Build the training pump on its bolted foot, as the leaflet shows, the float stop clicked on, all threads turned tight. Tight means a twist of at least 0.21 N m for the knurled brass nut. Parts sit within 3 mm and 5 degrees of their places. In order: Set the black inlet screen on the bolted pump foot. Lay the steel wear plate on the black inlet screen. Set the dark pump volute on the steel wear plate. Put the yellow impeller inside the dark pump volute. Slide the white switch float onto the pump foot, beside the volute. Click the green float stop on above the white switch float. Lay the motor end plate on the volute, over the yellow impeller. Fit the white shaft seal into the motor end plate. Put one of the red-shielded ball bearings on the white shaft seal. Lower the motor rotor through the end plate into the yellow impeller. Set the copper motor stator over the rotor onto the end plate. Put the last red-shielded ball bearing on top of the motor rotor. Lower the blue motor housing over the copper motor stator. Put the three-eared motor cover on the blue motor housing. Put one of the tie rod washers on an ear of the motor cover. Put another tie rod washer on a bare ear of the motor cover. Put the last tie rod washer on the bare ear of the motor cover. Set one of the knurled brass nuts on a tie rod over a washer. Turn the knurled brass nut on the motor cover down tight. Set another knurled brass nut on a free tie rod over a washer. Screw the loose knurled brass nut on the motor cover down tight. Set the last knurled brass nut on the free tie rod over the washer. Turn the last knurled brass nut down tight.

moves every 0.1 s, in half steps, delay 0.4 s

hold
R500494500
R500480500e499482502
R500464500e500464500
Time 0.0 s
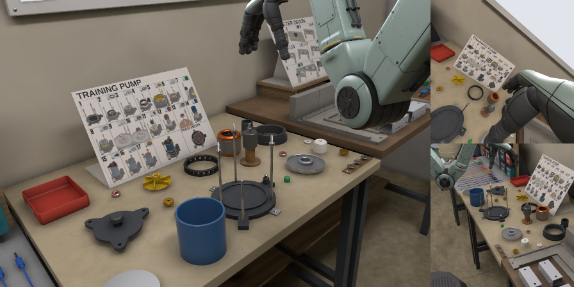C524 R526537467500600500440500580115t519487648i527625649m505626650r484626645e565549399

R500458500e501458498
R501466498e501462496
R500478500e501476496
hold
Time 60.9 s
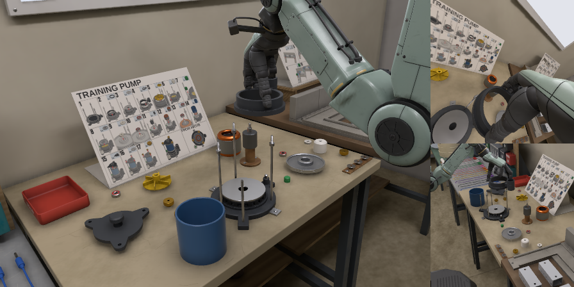C524 R522561458503600500484501599109t519493649i531620650m508621650r487551567e570553372

R485504484501516498500
R472514477503524500500
R464520471502530501500
R464516468502532501500
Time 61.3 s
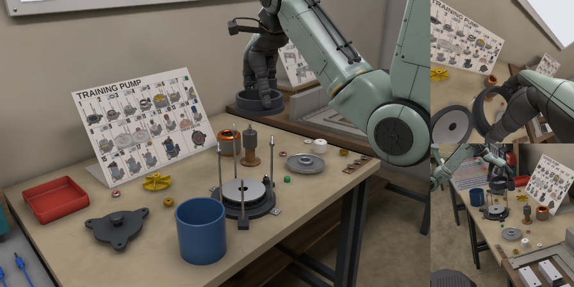C524 R522561459504600500485501599109t519493649i531620650m508621650r487551567e569553372

R467506470503532500500
R473494470501528498500
R479486472497522498500
R487492478497514498500
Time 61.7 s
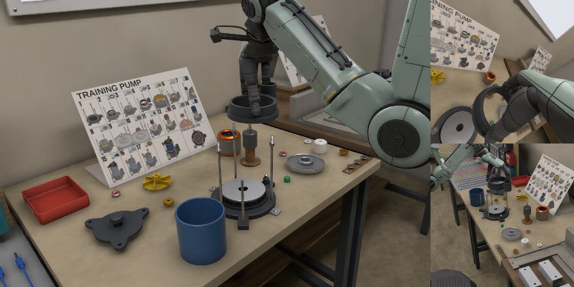C524 R516565453503600500505500600109t519493649i531620650m508621650r487551567e568553371

R492502487497508498500
R498510493498504499500
R501514496
R500512497
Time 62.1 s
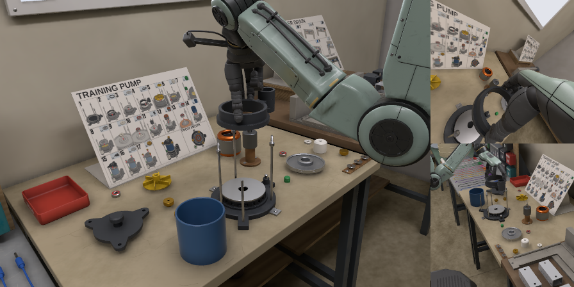C524 R510565447504600499525500597109t519493649i531620650m508620650r487551567e563553374

R498506499498500499500
hold
R500500500
hold
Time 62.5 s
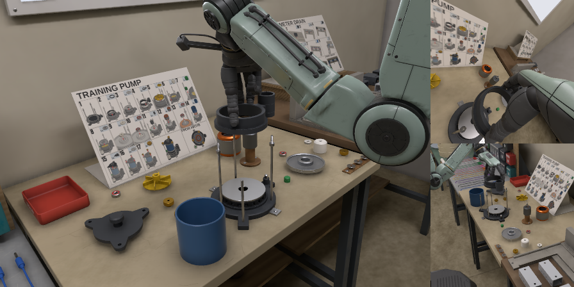C524 R510568445504600498528501596109t519493649i531620650m508621650r487551567e564553373

hold
hold
hold
R500514500502502497500
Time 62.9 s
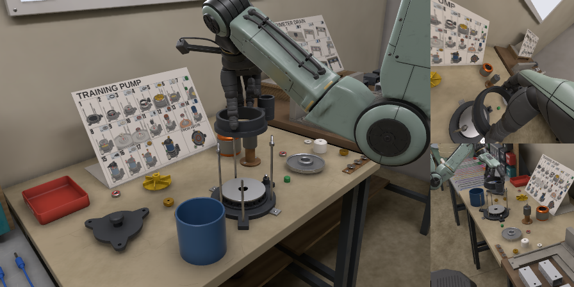C524 R509569445504600497528502596109t519493649i531620650m508621650r487551567e564553373

R500536503
R500554503
R500562500
R501566498
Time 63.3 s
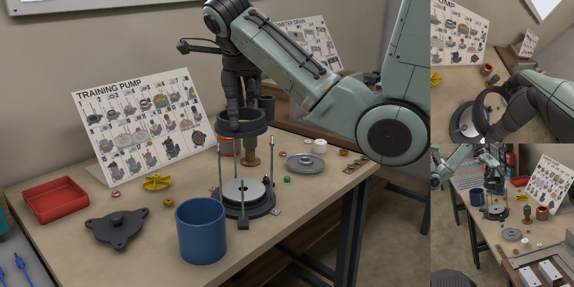C524 R509569445504600497528502596109t519493649i531620650m508621650r487551567e564553373

R501566498
R501566498
R500566500
R500566500
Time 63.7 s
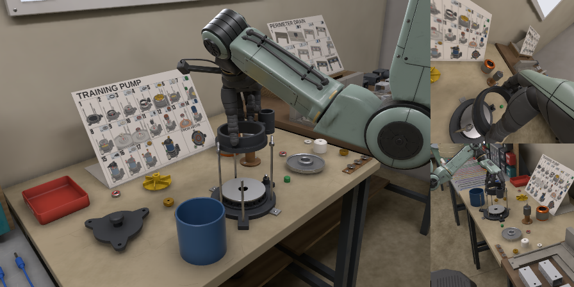C524 R509582446506600497528501596109t519493649i531620650m508621650r487551567e568553370

R501562498
R501544498
R501524498
R500510500
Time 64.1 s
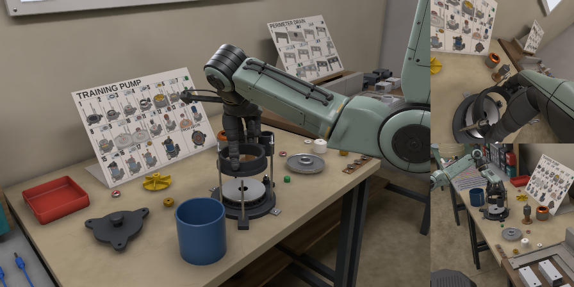C524 R509598446506600497528501596109t519493649i531620650m508620650r487551567e571553368

R500504500
hold
R500500500
hold
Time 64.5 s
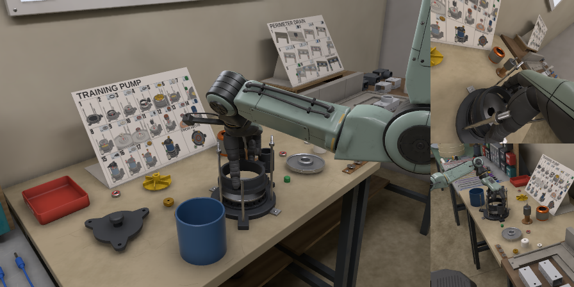C524 R509607445505600497528501596109t519493649i531620650m508620650r487551567e572553367

hold
hold
hold
R503504500
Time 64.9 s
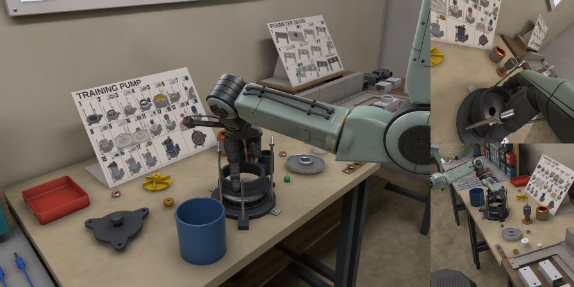C524 R509608446505600497528501596109t519493649i531620650m508620650r487551567e572553367

R504512498
R501514498t501542502i497476503
R500510500
R500510500
R500510500
R503508500
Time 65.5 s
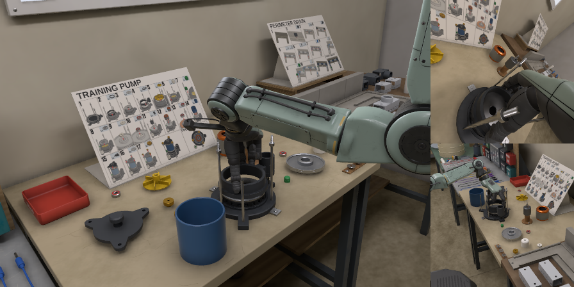C524 R510610445505600498528501596109t519493649i531620650m508620650r487551567e573553367

hold
hold
hold
R501502498500500500500t500521503i499488502m501489500
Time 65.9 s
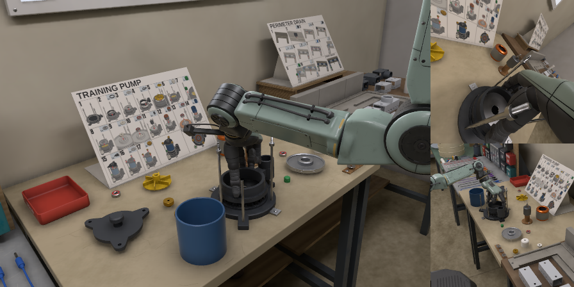C524 R509613446506600498528500596109t519492649i530620650m508620650r487551567e572553367

Rt501500500i500499500m500499500
Rt500499500i500501500m500501500
R500502500
Rt500501500i500500501m500501500
Rt500501500i499500500m500501500
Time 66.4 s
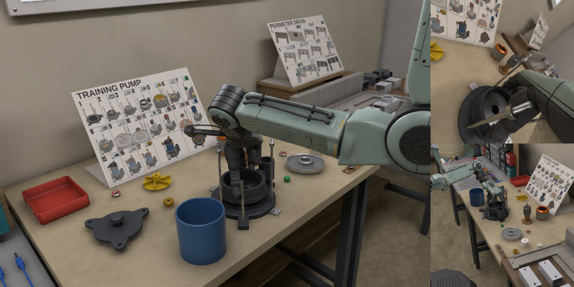C524 R509613445505600498528500596110t519492649i531620650m508620650r487551567e573553367

Rt500499500i500502500m500503501
Rt500498500
Ri500501500m500501500
Rr500499501
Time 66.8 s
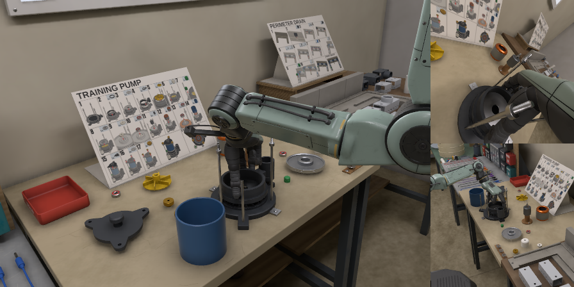C524 R510613445505600498528500596115t520489648i530623650m508623650r487551567e573553367

R500492500m500500499r500498506
R500480500
R500466500r500499506
R500452500m500501500r500499505
R500444500r500499505
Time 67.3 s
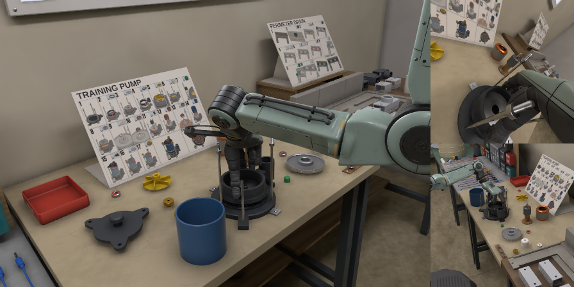C524 R510613445505600498528500596115t520487647i531625649m508625651r487551568e573553367

R500440500t500499500i500501500
R500438500r500500502
R499438502r500500502
R499438502
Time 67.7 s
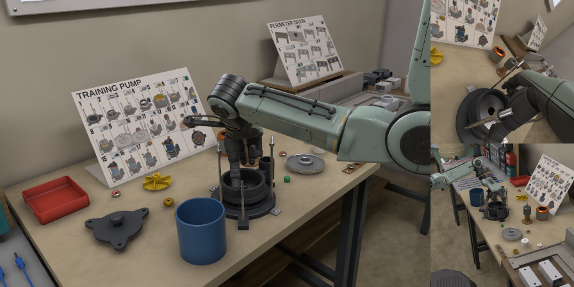C524 R510604445505600498528500596115t520488648i530625649m508625650r487549576e573553367

R500438500
R500438500
R500438500
R495446504498496499500t500503501i500497500m500497500
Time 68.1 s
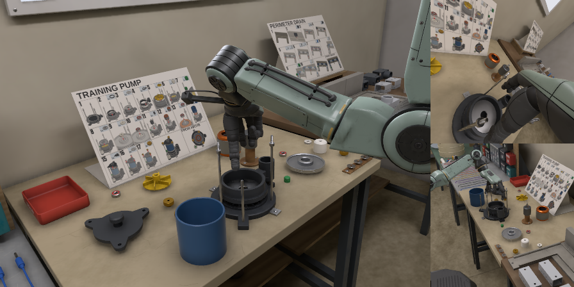C524 R510590446505600498528500596115t520487647i530624650m508626650r487548579e570553369

R485456506500492500500t500507501i500494500m500493499
R470474513500488500500t500510501i500492500m500490500
R456498519500480500500t500510500i501492499m500490500
R446518525500474500500t500510500i501492499m500490500
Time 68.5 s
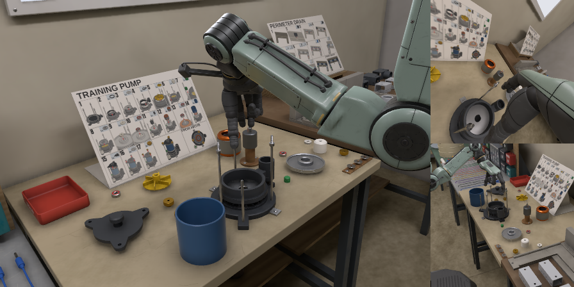C524 R509577445505600498528500596115t520487647i530624650m508625650r487548580e566553371

R441528526500472503500t500510500i500491500m500489500
R437532528500470503500t500511500i500490500m500489500
R437536528500470503500t500511500i500490500m500489500
R436536529502470504500t500511500i500490500m500490500
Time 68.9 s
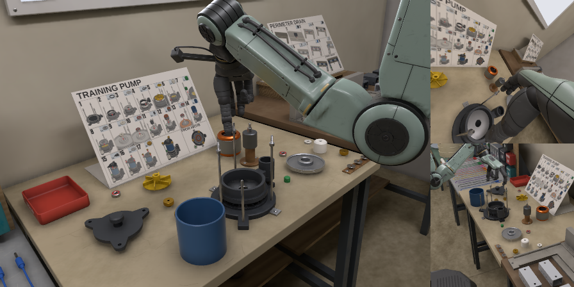C524 R502573449505600499516501599095t520499649i531612650m508614650r487548580e561552375

R436536529501470506500t500510500i500490500m500490500
R437538528501470506500t500510500i500489500m500489500
R437538528502470504500t500509500i500489500m500489500
R436538529500470503500t500509500i500494500m500495500
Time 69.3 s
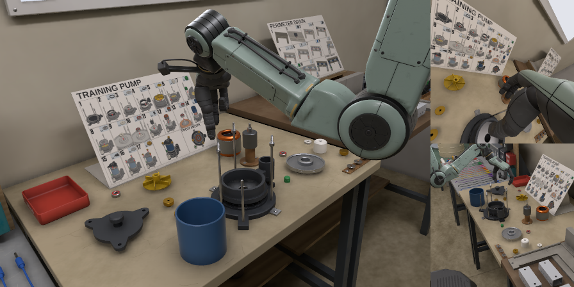C524 R488580455505600499493501600068t520512649i531599650m508599650r487548580e557551379

R436538529499470504500t500508500i500495500m500495500
R436538529501470506500t500503500i500497500m500496500
R437538528501470506500t500499500i500498500m500499500
R437542528499470504500t500505499i500496499m500497499r500500499
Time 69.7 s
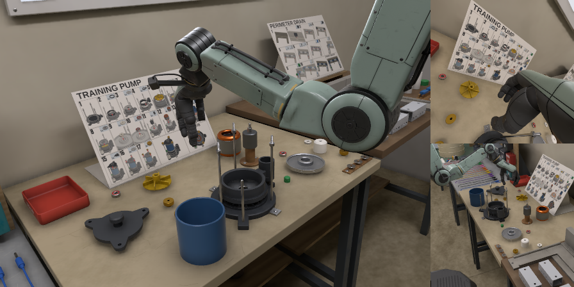C524 R474588461504600500470501596042t520524649i531586650m508586650r487548580e551549384

R437546528500470503500t500501500i500499500m500499500r499500500
R446550525500474503500t500502500i500499500r500500499
R462556517499482504500t499499500i500501500r500500501
R478550509501490506500i500501500
